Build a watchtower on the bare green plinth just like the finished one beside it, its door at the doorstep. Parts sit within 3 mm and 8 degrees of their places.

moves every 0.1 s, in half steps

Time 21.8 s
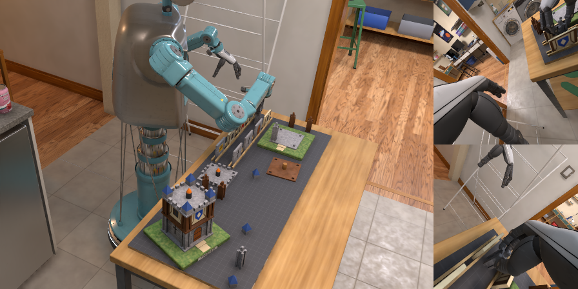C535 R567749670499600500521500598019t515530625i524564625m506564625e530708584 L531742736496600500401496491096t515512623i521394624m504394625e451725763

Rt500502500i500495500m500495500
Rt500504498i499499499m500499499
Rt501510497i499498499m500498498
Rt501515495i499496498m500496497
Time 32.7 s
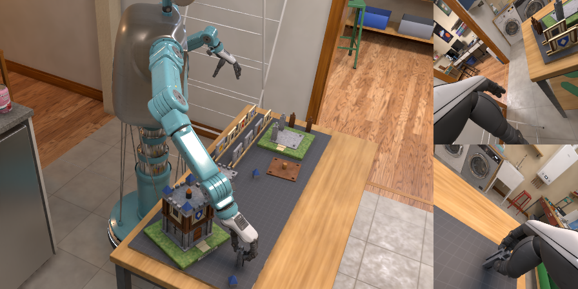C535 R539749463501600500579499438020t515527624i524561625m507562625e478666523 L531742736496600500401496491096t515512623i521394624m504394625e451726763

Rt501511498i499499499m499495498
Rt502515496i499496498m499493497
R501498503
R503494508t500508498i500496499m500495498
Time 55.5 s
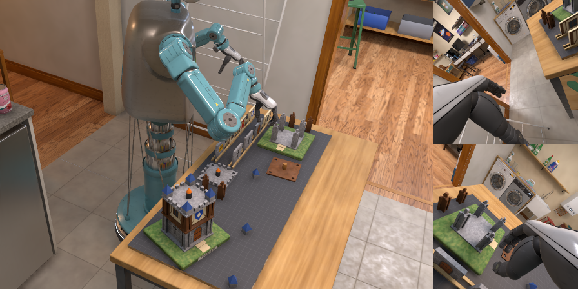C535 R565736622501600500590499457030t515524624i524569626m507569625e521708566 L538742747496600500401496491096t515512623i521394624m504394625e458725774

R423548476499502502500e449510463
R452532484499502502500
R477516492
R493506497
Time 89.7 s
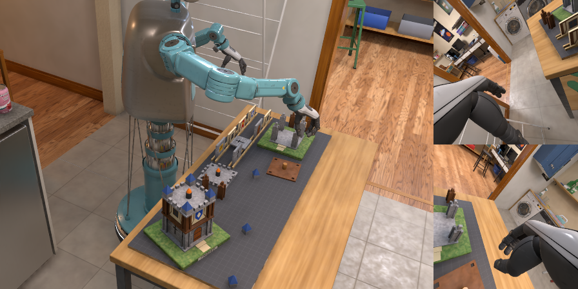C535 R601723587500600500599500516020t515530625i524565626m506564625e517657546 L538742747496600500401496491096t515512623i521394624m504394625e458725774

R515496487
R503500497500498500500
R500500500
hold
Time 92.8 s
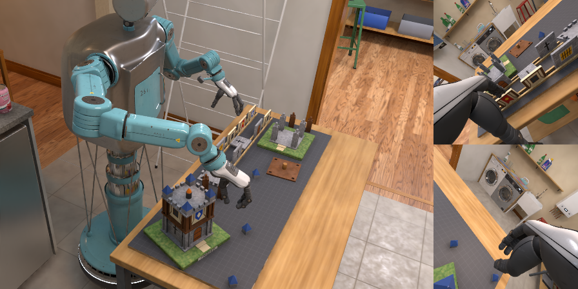C535 R523710469500600500596500473020t515530625i524565626m506564625e428654482 L528742650496600502407496536096t515512623i521394624m504394625e468725711

B481467460
B487476471
B492486483
hold
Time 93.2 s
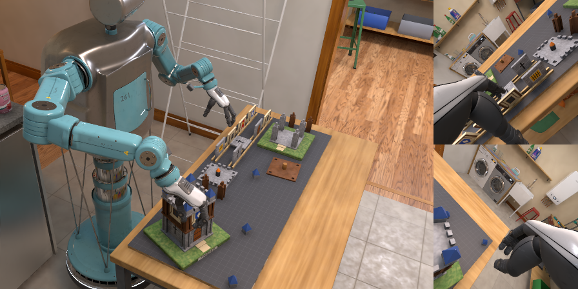C535 R498710452501600500593499464020t515530625i524565626m506564625e405654474 L520741632496600502411496545096t515512623i521394624m504394625e466725698

hold
hold
hold
hold
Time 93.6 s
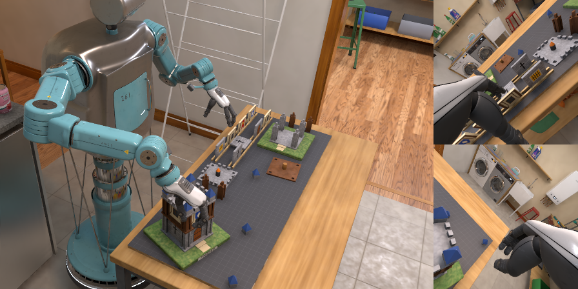C535 R499710453500600499593500464020t515530625i524565626m506564625e405654474 L521742633496600502411496545096t515512623i521394624m504394625e466725698

hold
hold
hold
Li499500500m500510500
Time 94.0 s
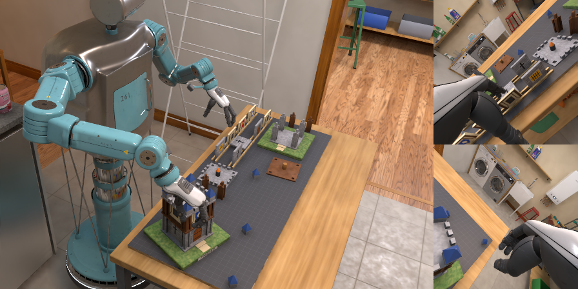C535 R499710453500600499593500464020t515530625i524565626m506564625e405654474 L520742633496600502411496545096t515512623i521394624m504394625e466725698

Li497500500m500534493
Li495500500m501555471
Li495500500m502548457
Lm502526462
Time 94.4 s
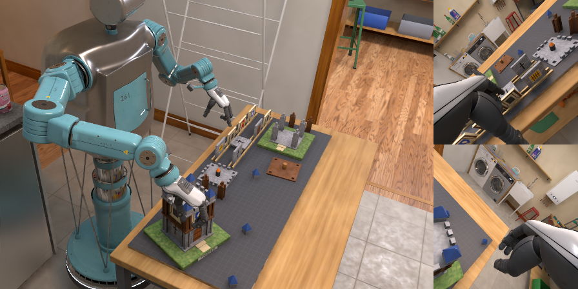C535 R499710453500600499593500464020t515530625i524565626m506564625e405654474 L520742633496600502411496545075t515512623i516395624m505449598e466725698

hold
Lm500502493
Lm500501495
Lt500499501i500506502m500500496
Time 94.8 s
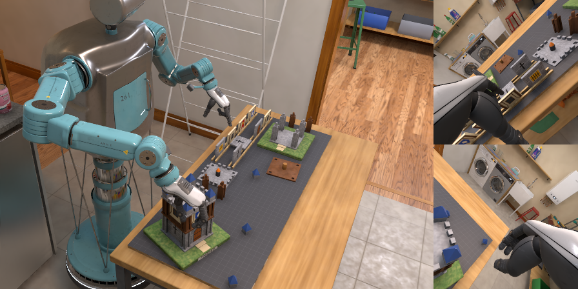C535 R499710453500600499593500464020t515530625i524565626m506564625e405654474 L520742633496600502411496545072t515512623i515395624m506457577e466725698

L505496498t500495502i500508502
L512492492t500494501
L525486485500508500500t500494501
L534482478501518498500t500494502i500504501m500500499
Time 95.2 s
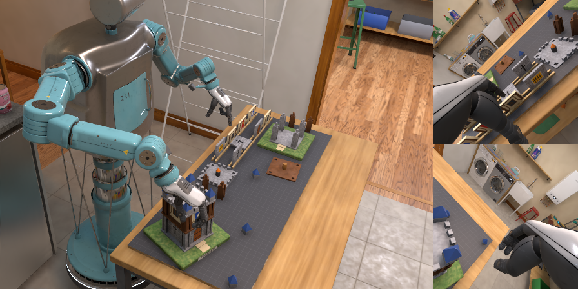C535 R499710453500600499593500464020t515530625i524565626m506564625e405654474 L523740631496600502412496547063t515507624i515403626m506456575e470725696

L535490481500536496500t500500501i500499500
L528502487499552493500t500500501i500501500
L526508492500560491500t500491501i500511501m500500498
L523510493500562491500t500479503i501522502m500500497
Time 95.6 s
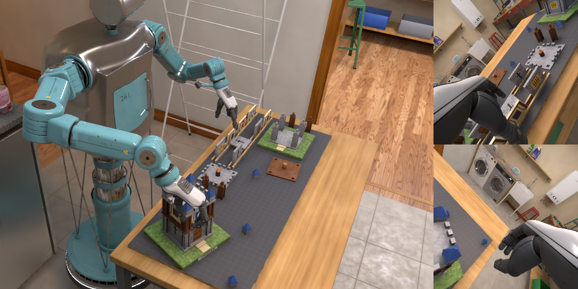C535 R499710453500600499593500464020t515530625i524565626m506564625e405654474 L530740628502600503432499573056t515503626i515407626m506456573e477720699

L524512491500564491500t500504499i500496499m500500501
L524512491502564492500t500508498e529476509
L523510493502562492500t500511497e534480498
L523510493499562493500e536482493
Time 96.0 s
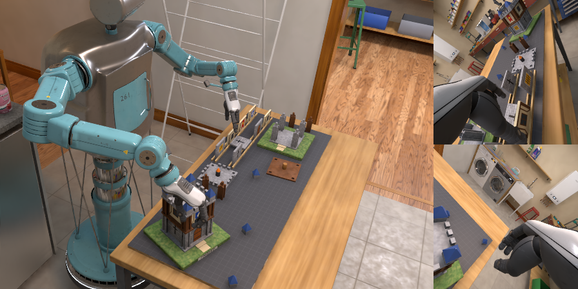C535 R499710453500600499593500464020t515530625i524565626m506564625e405653474 L535742626508600501472501596058t515503625i515404626m506456574e483715701

L525510494499562493500e539486487
L525510494500564491500i500499500e541488477
L523512493502564492500e543492469
L524514491502562492500
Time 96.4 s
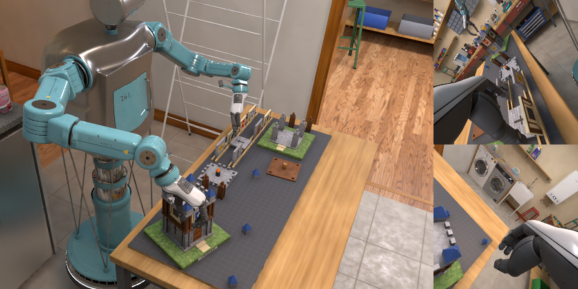C535 R499710453500600499593500464020t515530625i524565626m506564625e405653474 L540744624513599496518501598060t515504624i515402625m506456574e492712697

L521524492501550494500
L518534495501534494500
L511534496500518496500
L505522498501506498500
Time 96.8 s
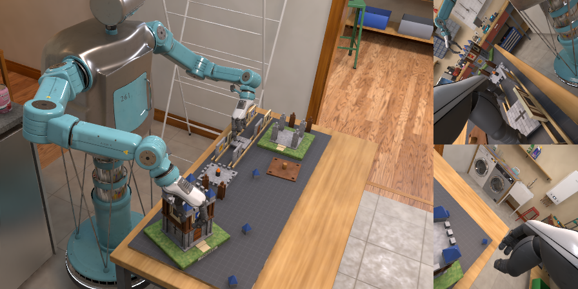C535 R499710453500600499593500464020t515530625i524565626m506564625e405654474 L544750623516598492544500590060t515504624i515402626m506456574e497712691

L503512499
hold
hold
hold
L500506500
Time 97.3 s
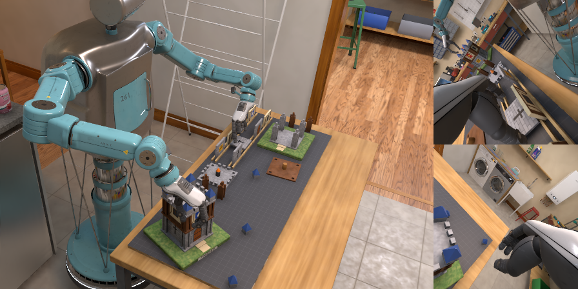C535 R499710453500600499593500464020t515530625i524565626m506564625e405654474 L544752623516598493544500590060t515504624i515402626m506456574e497713690

L502512501
L503514499
L503514499
L503516499
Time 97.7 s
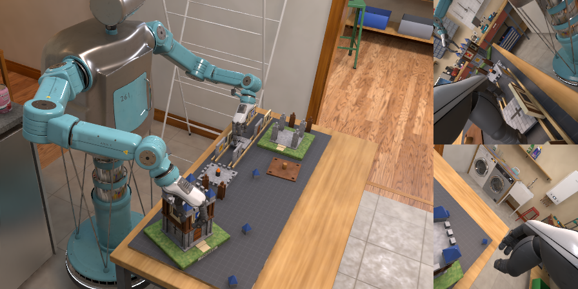C535 R499710453500600499593500464020t515530625i524565626m506564625e405654474 L545754622516598493544500590060t515504624i515402626m506456574e496713690

L503516499
L503516499
L503518499
L503518499
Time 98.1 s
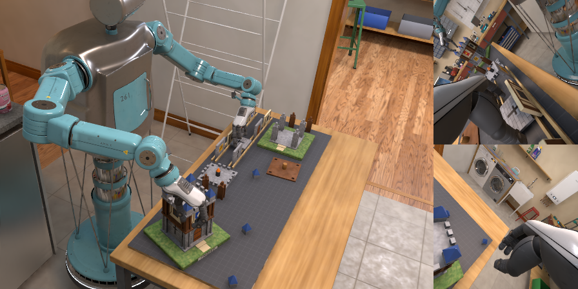C535 R499710453500600499593500464020t515530625i524565626m506564625e405654474 L545758622516599493544500590060t515504624i515402626m506456574e496714689

L503516499
hold
L500504500
L500500500
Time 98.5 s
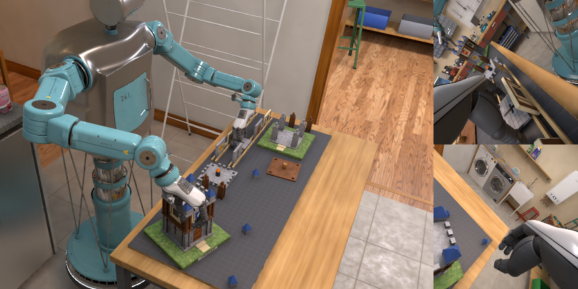C535 R499710453500600499593500464020t515530625i524565626m506564625e405654474 L546760622516599493544500590060t515504624i515402626m506456574e496715688

L500500500
Lt500497500i500502500
Lt500494500i500505500
L500502500
Lt500495500i500504500
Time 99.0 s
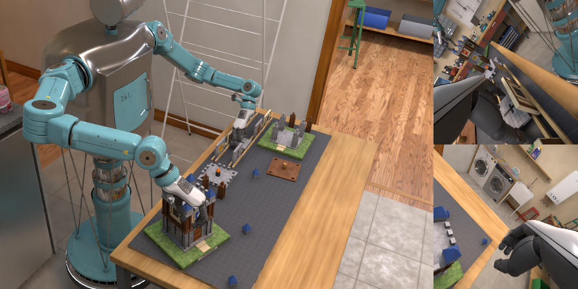C535 R499710453500600499593500464020t515530625i524565626m506564625e405654474 L546760622516598493544500590052t515499624i515407626m506456574e496715688

Lt500495500i500504500
Lt500495500i500504500
Lt500499500i499500500
Lt500496500i500503500m500500499
Lt500492501i501508501m500500497
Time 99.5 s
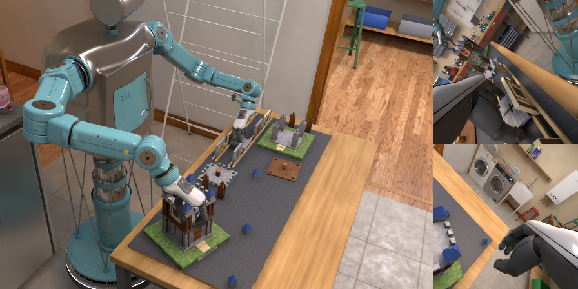C535 R499710453500600499593500464020t515530625i524565626m506564625e405654474 L546760622516599493544500590048t515496624i515409625m506456574e496715688

Lt500490501i501510501
Lt500490500i501510500m500500497
Li500510500m500500497
Lm500500497
Lm500500497
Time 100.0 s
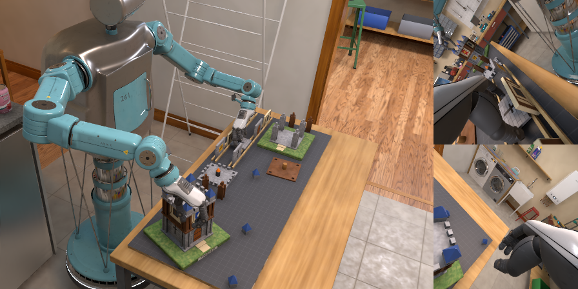C535 R499710453500600499593500464020t515530625i524565626m506564625e405654474 L546760622516599493544500590047t515495624i515410625m506456569e496715688

hold
Lm500500497
L500498500
L500492500m500500497
L500480500
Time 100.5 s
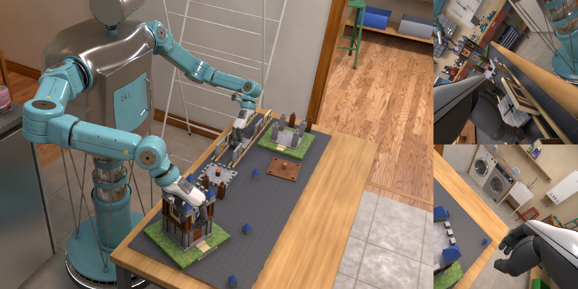C535 R499710453500600499593500464020t515530625i524565626m506564625e405654474 L546760622516599493544500590047t515495624i515410625m506456565e496715688

L500456500m500499498
L503434499
L504418495499500502500
L503418493497496507500
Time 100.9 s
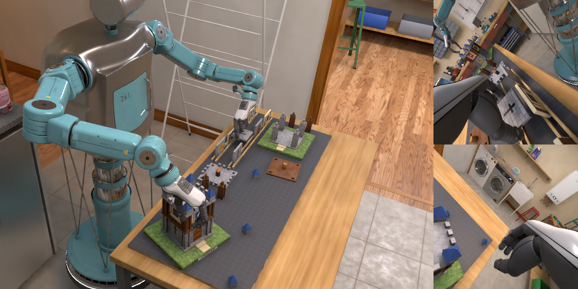C535 R499710453500600499593500464020t515530625i524565626m506564625e405654474 L546747622515599492544500590048t515495624i515410625m506455563e499711689

L501438483494486522500
L497464472490476535500
L496482465486470544500
L494490464487468547500
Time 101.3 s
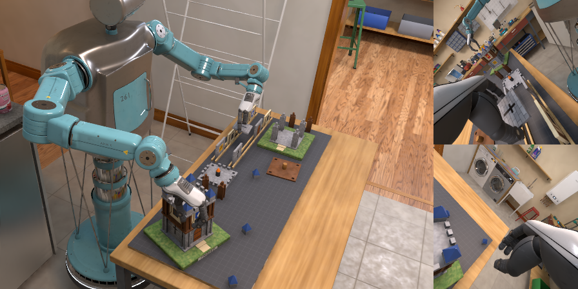C535 R499710453500600499593500464020t515530625i524565626m506564625e405654474 L545738617495599487528514595048t515495624i515410625m506455563e502710685

L494494466487468547500
L494494466487468547500
L494496466486468549500
L492496465487468547500
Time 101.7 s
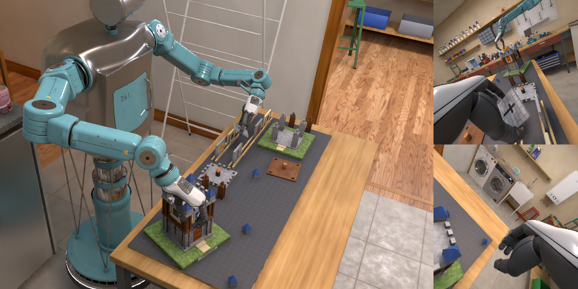C535 R499710453500600499593500464020t515530625i524565626m506564625e405654474 L542736609465590474498527596048t515495624i515410625m506455563e502714679

L491496467487466547500
L491496467485466546500
L491498467485468546500
L489498466487468547500
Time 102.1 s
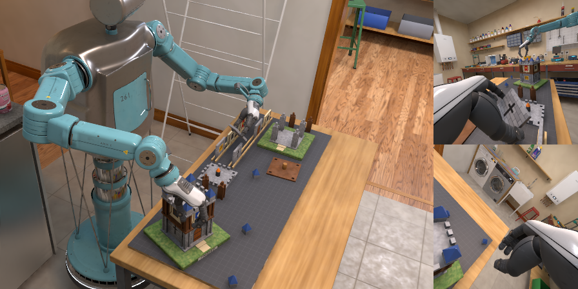C535 R499710453500600499593500464020t515530625i524565626m506564625e405654474 L540735601445571455465530589048t515495624i515410625m506455563e497719677

L489496466486466549500
L487498465486466549500
L486498467486466549500
L485498466486468549500
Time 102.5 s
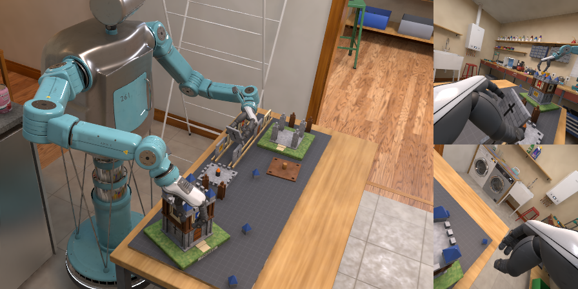C535 R499710453500600499593500464020t515530625i524565626m506564625e405654474 L537733593438544435436519574048t515495624i515410625m506455563e489726676

L486498467485468546500
L487498470487470542500
L489498477492478532500
L493498486495488520500
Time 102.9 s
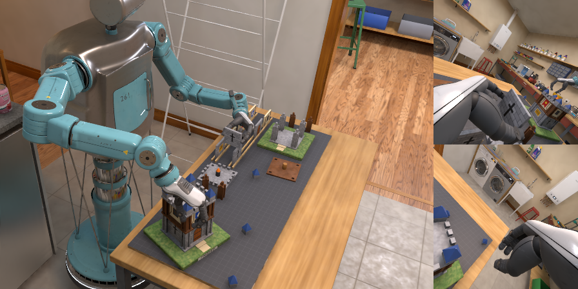C535 R499710453500600499593500464020t515530625i524565626m506564625e405654474 L534731586444520420419502558048t515495624i515410625m506455563e480731675

hold
L501500498499498502500
L500500500
hold
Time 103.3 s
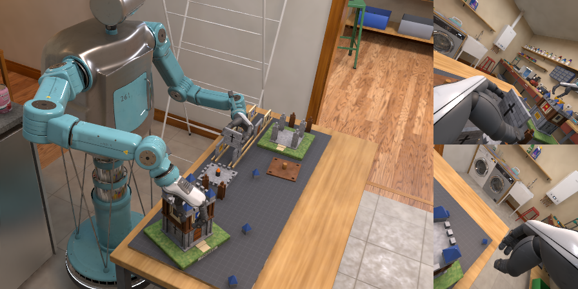C535 R499710453500600499593500464020t515530625i524565626m506564625e405654474 L534731585445517418417500556048t515495624i515410625m506455563e479731675

R500498500t500499500m500501500
R500492500
R501482503
R503468512500496500500
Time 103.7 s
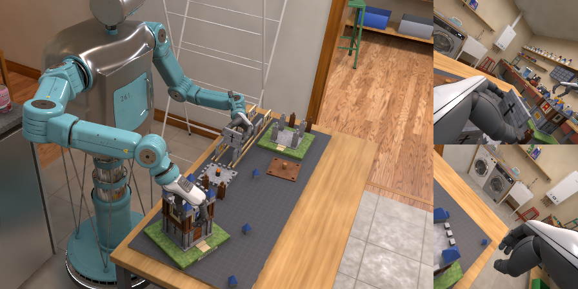C535 R499708453500600499593500464021t515529625i524565626m506565625e405653474 L534731585445517418417500556048t515495624i515410625m506455563e479731675

R506460529500492500500
R513472557500484500500
R520488580500476500500
R525498593499472502500e517488506
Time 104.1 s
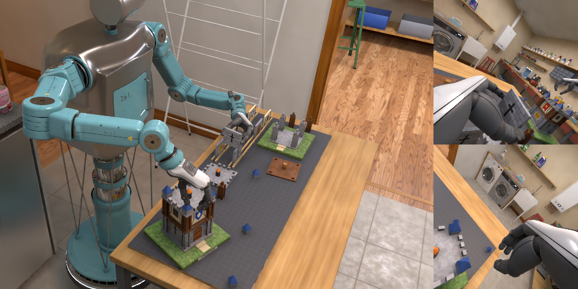C535 R502702464500600499597499475021t515529625i524565626m506565625e406651475 L534731586445517418417500556048t515495624i515410625m506455563e479731675

R524500595499472502500e523486506
R525500598500472500500e525488507
R525500599502470501500
R523502599502470501500
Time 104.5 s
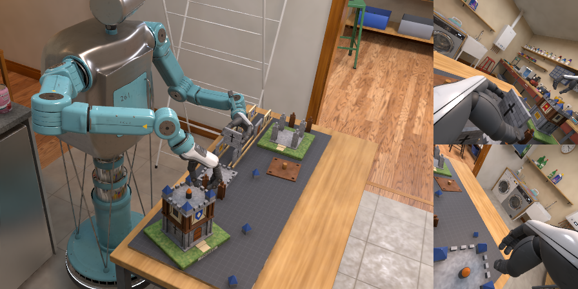C535 R507702484500600499600500496021t515529625i524565626m506565625e412649476 L534731586445517418417500556048t515495624i515410625m506455563e479731675

R524500595502472501500
R524500595500472500500
R524500595500472500500e543488517
R524500595500472500500
